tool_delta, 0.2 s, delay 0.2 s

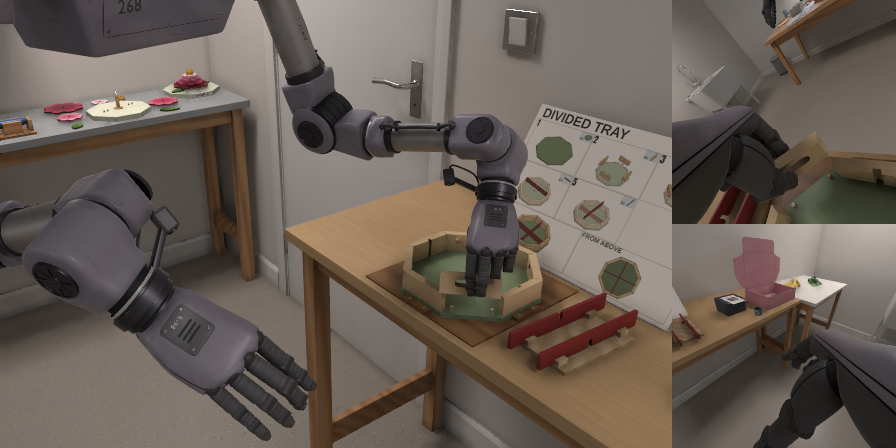R -89 430 534, 28 86 42, 82 0 -57, 96, tips 15 -12 123, 26 105 124, 5 106 125, -16 106 122, -40 102 103. L 219 534 873, -2 100 -4, 26 4 96, 8, tips 15 -33 124, 21 -57 126, 5 -56 125, -12 -43 56, -28 -40 51. Base. Camera 610, -1 43 90, 100 1 0

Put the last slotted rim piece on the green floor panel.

R500500500500500500500t500500500i500500500r500500500 L493496527500498496492t503477491i499513495m500510495r500500500l500500500 B500500500
